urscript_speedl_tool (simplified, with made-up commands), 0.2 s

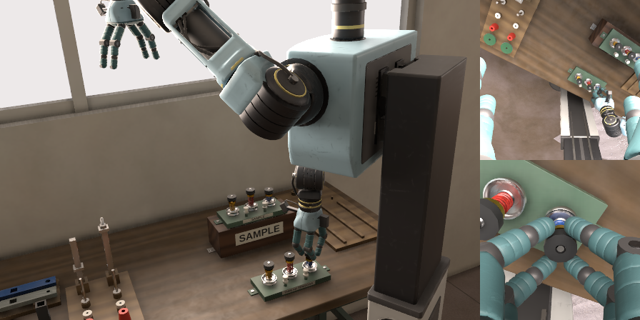R 152 702 1054, 0 100 0, 63 0 78, 6, tips 18 -11 131, 19 11 131, -19 11 131, -19 -11 131. L -274 171 1113, 0 100 0, 60 0 80, 112, tips 19 66 131, 19 -66 131, -19 -66 131, -19 66 131. Base. Camera 777, -2 37 93, 100 5 0

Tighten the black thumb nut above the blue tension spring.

right: speedl(in_tool([0.000, -0.001, 0.003, 0.02, 0.01, -0.35]), a=5)
right: rq_move(255)
right: set_thumb([0.000, 0.016, 0.000])
right: set_index([0.000, -0.017, 0.000])
right: set_middle([0.000, -0.017, 0.000])
right: set_ring([0.000, 0.017, 0.000])
left: speedl(in_tool([0.000, 0.000, 0.000, 0.00, 0.00, 0.00]), a=5)
left: rq_move(0)
left: set_thumb([0.000, 0.000, 0.000])
left: set_index([0.000, 0.000, 0.000])
left: set_middle([0.000, 0.000, 0.000])
left: set_ring([0.000, 0.000, 0.000])
set_base([0.000, 0.000, 0.00])
